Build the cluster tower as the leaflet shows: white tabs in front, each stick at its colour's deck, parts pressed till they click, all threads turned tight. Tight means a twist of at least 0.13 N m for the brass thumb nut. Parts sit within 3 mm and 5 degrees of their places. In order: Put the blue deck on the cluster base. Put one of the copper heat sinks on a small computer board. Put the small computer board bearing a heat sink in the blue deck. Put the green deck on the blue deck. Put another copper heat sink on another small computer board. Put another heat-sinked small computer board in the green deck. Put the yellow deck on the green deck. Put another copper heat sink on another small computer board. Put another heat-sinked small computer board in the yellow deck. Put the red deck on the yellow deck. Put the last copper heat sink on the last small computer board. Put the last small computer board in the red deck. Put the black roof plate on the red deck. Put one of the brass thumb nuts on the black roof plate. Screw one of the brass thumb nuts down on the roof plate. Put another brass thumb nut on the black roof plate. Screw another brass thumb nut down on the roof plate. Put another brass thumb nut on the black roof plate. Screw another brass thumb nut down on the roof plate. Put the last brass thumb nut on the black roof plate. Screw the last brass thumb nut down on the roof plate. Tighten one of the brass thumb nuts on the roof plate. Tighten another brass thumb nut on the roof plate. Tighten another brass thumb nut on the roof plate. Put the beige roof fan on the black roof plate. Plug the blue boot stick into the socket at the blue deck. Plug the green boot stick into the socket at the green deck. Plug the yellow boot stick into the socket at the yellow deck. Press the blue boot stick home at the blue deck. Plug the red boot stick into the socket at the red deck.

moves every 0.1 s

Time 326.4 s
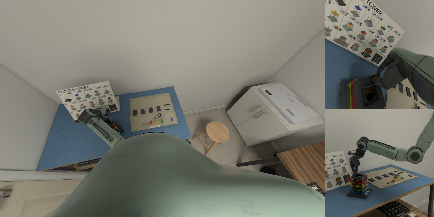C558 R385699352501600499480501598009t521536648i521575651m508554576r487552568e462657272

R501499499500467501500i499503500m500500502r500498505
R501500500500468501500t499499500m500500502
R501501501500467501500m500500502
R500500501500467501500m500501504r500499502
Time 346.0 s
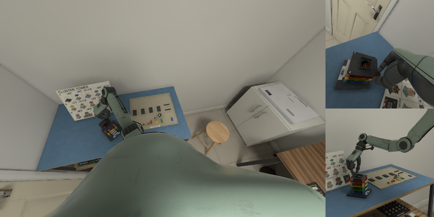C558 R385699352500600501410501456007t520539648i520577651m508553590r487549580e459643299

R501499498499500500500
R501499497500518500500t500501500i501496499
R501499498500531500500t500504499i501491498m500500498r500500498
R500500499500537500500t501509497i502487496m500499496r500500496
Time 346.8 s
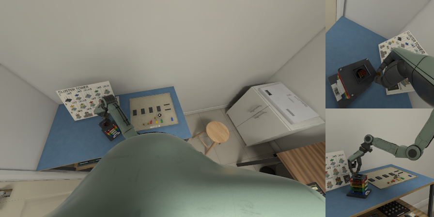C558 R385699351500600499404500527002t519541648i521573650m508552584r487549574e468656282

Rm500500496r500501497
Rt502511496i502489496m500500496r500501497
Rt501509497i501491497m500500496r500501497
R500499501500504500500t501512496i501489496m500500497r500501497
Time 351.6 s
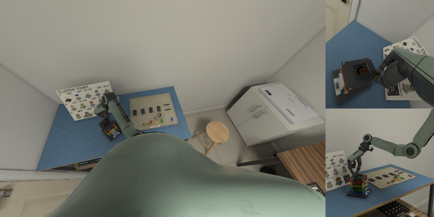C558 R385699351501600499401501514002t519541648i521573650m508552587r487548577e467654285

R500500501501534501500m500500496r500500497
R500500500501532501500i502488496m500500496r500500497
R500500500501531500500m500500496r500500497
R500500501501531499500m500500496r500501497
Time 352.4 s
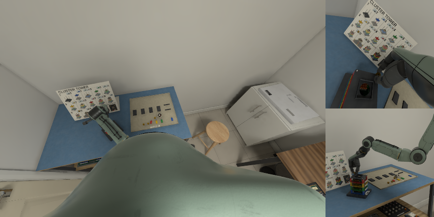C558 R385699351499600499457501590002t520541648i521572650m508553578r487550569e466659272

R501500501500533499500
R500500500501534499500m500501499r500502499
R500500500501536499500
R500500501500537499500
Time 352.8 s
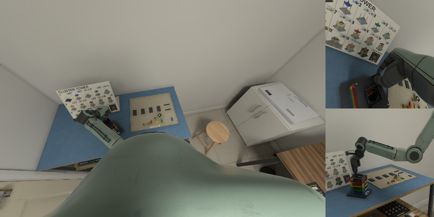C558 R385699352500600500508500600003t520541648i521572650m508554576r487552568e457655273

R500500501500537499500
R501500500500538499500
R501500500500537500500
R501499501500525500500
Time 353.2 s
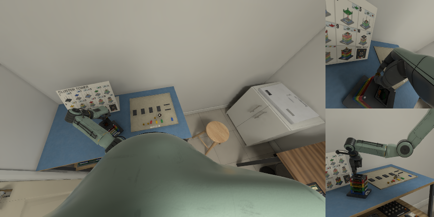C558 R385699351500600500561500579003t520541648i521572650m508554576r487552568e443645279

R501499500499510499500
hold
hold
Rt501512496i501490497
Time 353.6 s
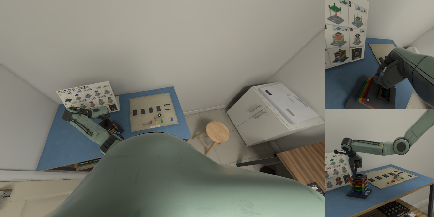C558 R385699351501600500568500573003t520541648i522572650m508554576r487552568e440642280

Rt500505499i500496499
Rt499500500i500501500
Rt500499500
R501500500i500501500
Rt500500499i500501500
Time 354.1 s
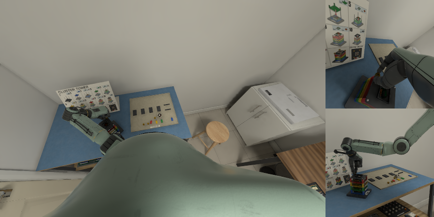C558 R385699351501600500568500574006t520538649i521573650m508554576r487552568e440642281

Rt500499500i500502500
Rt500498500i500502500
Rt500498500
Rm500500501r500500501
R500500500500499500500t500499500i500501500m500501504r500498505
R500500500500486500500t500499500i499501500m500500506r500497508
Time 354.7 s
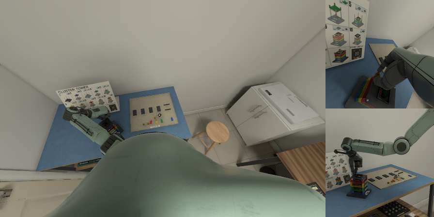C558 R385699352501600500567500574010t520536648i521576650m508554577r487551569e440642280

R500500500500471501500i499501500m500499509r500497508
R501500500500463501500r500499506
R501499500500461500500i500501500m500501504r500500504
R501500500500462501500m500500503
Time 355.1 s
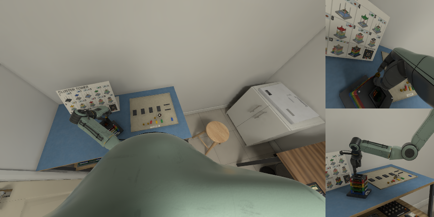C558 R385699352501600499523501597011t520535648i521577650m508553586r487549578e452652275

R500500500500463501500r500500501
R500500500501464501500
R500500500501466501500m500500502
R501500500500467501500t499498500
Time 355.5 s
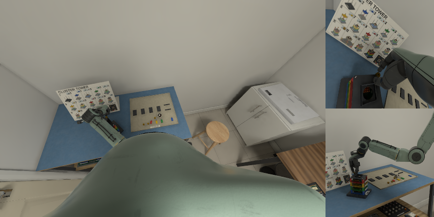C558 R385699351501600500469500595010t521537648i521578650m508553589r487549579e464658272

R501501500500468501500
R501501500499469501500t498497501
R500500501499469501500t499499501
R500499501500468501500
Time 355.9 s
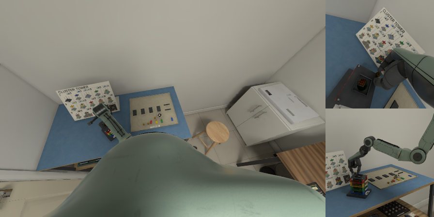C558 R385699351501600500429501570012t519534649i521578650m508553590r487549579e468659274

R500499500500468501500
R500499500499468501500
R500500501499468501500
R500500501499466501500
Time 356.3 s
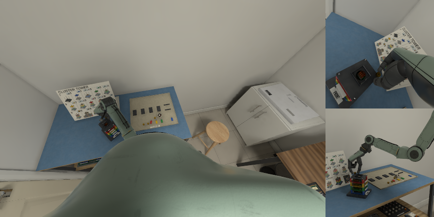C558 R385699351501600500404500528012t519534649i521578650m508553590r487549579e468656282

R500500501499465500500
R500499501499464500500t500505499i500498500
R500499500499463500500t500507499i500496500
R500499501499463500500t500506500
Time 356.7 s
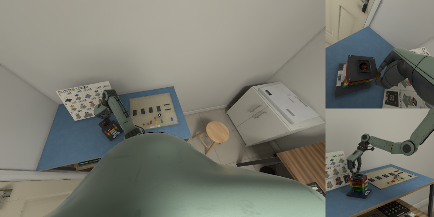C558 R385699351501600500403501474007t519538648i521576650m508553590r487549579e462648294

R500499501499473500500i500496500
R500499499499491500500t500501500i500499500
R501499498499510500500t501503499i501494499m500500499
R502499497500526500500t501508497i502490497m500500496r500500497
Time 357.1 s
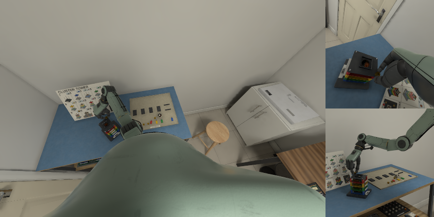C558 R385699352500600500409500459005t519540649i521576651m508553590r487549579e460643298

R501499498500535500500t501513496i502486496r500500496
R500500499500537500500t502512496i502487496m500500496
R500499500500536500500t503512497i502486496m500500496r500500497
R500499500500536500500i502487496m500500496r500500497
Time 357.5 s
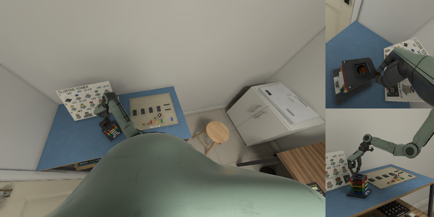C558 R385699352501600499401501510002t518542648i521573650m508553584r487549575e466654286

R500499499501535500500t503512496m500500496r500500497
R500499499501533501500t503513496m500500496r500501497
R500499500501532501500
R499499500501532500500m500500497r500501497
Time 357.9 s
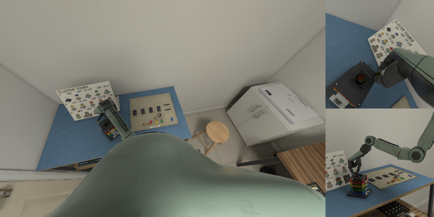C558 R385699352500600499418501557002t519542648i521573650m508553579r487550571e469659276

R499499500501532500500m500500497r500501497
R499499500500533500500
R499499500500533500500m500501498r500501498
R499499500501533499500
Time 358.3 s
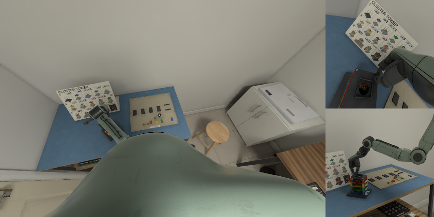C558 R385699351500600499454501589002t519542648i521573650m508554576r487551568e466659272

R499499500501534499500
R499499501501535500500
R500499501501536500500
R499499501500537499500
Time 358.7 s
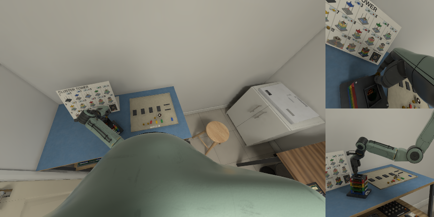C558 R385699351500600499505501600003t519542648i521573650m508554576r487551567e458656273

R499499501500538499500
R500499501500539499500
R500499501500539499500
R500499501501529499500
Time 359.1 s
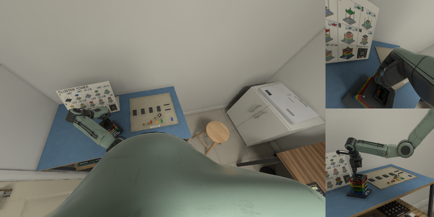C558 R385699351500600499559501581003t519542648i521573650m508554576r487551567e443645279

R500498501501513499500
R501498501500503500500
hold
R501499501t504513496i502489496r500501500
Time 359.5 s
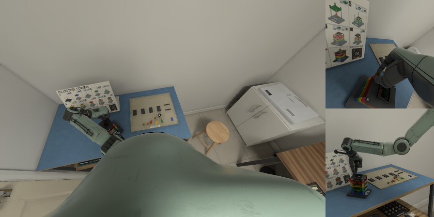C558 R385699351500600500567500574003t519541648i521572650m508554576r487551567e440642280

Rt502506498i501495498
Rt499500500i500501500r500499500
Rt499500500r500499500
Rt499500500i500501500
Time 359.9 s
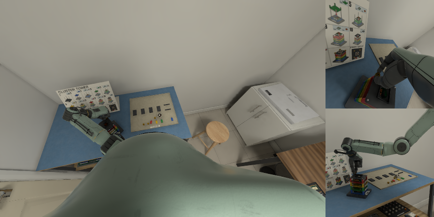C558 R385699351500600500567500574006t518539649i521574650m508554576r487551567e440642280

Rt500500499
Rt500500499i499502500
Rt500498499i499503500
hold
R500500500500490500500i500501500
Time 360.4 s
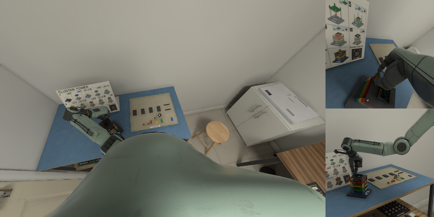C558 R385699352500600500566500575010t518537648i521576650m508554576r487551567e440642280

R500500500500474500500t501498500m500500502r500499503
R500500500500464500500t501498501m500496505r500499506
R501500499500462501500i500501500m500500506r500499508
R501500500500463501500m500498506r500499507
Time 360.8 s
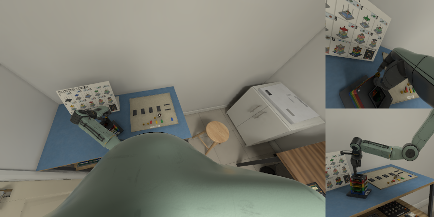C558 R385699351501600499519501598011t519535649i521577650m509552581r487549575e452652275

R500500501500463501500t500502500i500499500m499501509r500499507
R500500500500464501500t500505500i500497500m499500508r500499504
R501501500500466501500
R501500500501473501500t500504500i500496500
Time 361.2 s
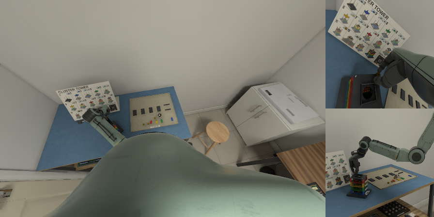C558 R385699352501600499468501595006t520539649i521575650m508552590r487548580e463658272

Rt500499500i500496500
R500500500500504501500i500499500
R499500500499520500500t500504499i501496499m500500499r500500499
R499500500500530500500t501511497i502492497m500500496r500500497
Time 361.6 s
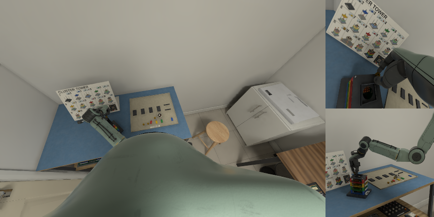C558 R385699351500600499475501597005t520539649i521573650m508552590r487548579e463658272

R500500500500534500500t501515496i502488496r500500496
R500500500500536500500t502514496m500500496r500500496
R499500500500538499500m500500496r500500497
R499500500500539499500t504513496m500500496r500500497
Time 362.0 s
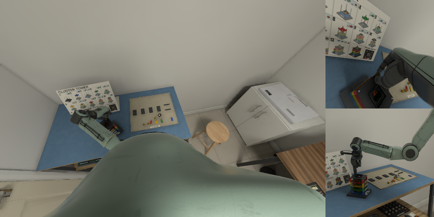C558 R385699352500600500535501594002t517541648i522572649m508553584r487548574e452652275

R500500500500539499500m500500496r500500497
R500499500500533499500m500500496r500501497
R500499501500518499500t505513497m500500496r500501497
hold
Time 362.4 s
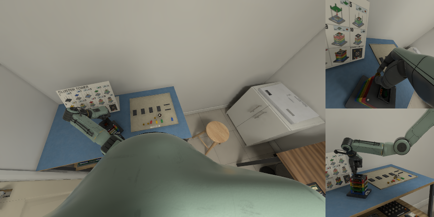C558 R385699351500600500567500574003t517541648i522572649m508553579r487549570e441643280

R501499500m500501497r500501497
hold
Rt503508498i500494498m500500499r500500499
R500499501t500501500i500499500m500499501r500499501
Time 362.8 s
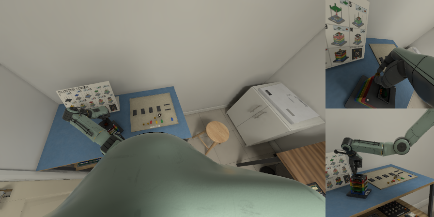C558 R385699351500600500567500574003t518541649i521572649m508553576r487550568e440642280

Rt499500500i500501500r500499502
Rt500499500m500500501
Ri500501500m500500501
Rt501499500i500501500
Rt501497499i500503500
hold
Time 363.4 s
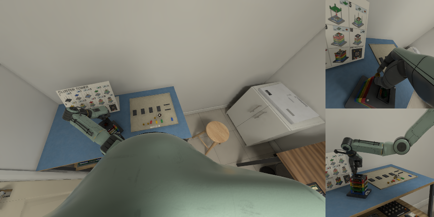C558 R385699352500600500567500574007t517537649i522575650m508553578r487549570e440642280

Ri500501500
Rt500498500i499501500m500498504r500499505
R500499500t501498500i499501500m500497505r500499507
R500495500t501499501m500500508r500499507
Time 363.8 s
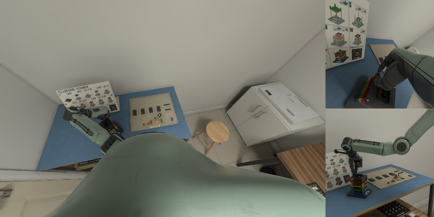C558 R385699352500600500567500574010t518535648i521577650m508551581r487548574e440642280

R501489500500499500500t501499501i499501501r500500505
R503482500500495500500m500502504
R506481500500490500500t501500500m500500503
R509487500500485500500m500500503
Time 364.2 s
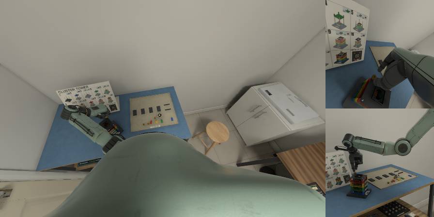C558 R386692352500600500561500579012t519534649i520578651m508552588r487548579e443645279

R511495500500482500500m500501502
R511498500500481500500
R511498500500481500500
R510498500500481500500
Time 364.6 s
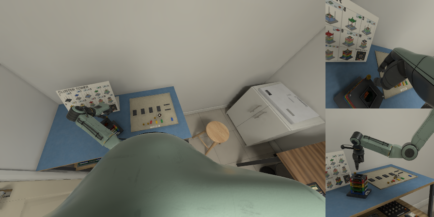C558 R390690352500600500540500592012t519534649i520578651m508553589r487548579e453652275

R511498500500481500500
R511498501500481500500
R511498501500481500500
R511498501500481501500
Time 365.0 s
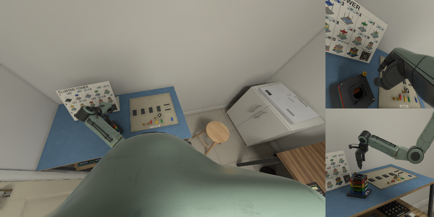C558 R395689352501600500508500600012t519534649i520578651m508553590r487548579e462657272

R512499500500481501500
R513500500500481500500
R514501500500481500500
R515502500500481500500
